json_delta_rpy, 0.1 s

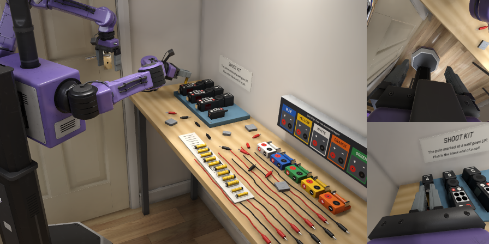R 771 -172 129, 82 -45 -35, -48 -88 0, 13. L 441 20 226, 0 0 -100, 0 -100 0, 94. Base. Camera -684 -1182 823, 72 51 -48, 58 -81 1

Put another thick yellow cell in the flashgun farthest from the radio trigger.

{"right": {"position": {"x": 1.7, "y": 0.9, "z": -1.6}, "grip": 0.00}}
